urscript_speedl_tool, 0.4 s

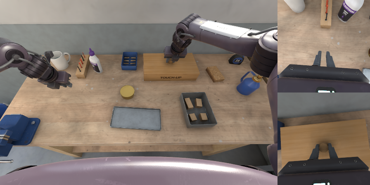R 193 522 582, 0 93 38, 100 0 0, 29. L -360 504 382, 1 94 33, 100 0 -1, 16. Base. Head 0 56. Camera 609, 0 83 55, 100 0 0

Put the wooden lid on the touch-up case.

speedl(in_tool([0.003, 0.000, -0.009, 0.00, 0.00, 0.00]), a=5) # right
rq_move(254) # right
speedl(in_tool([-0.001, 0.000, -0.001, 0.00, 0.00, 0.00]), a=5) # left
rq_move(219) # left
set_base([0.000, 0.000, 0.000])
set_head([0.00, 0.00])
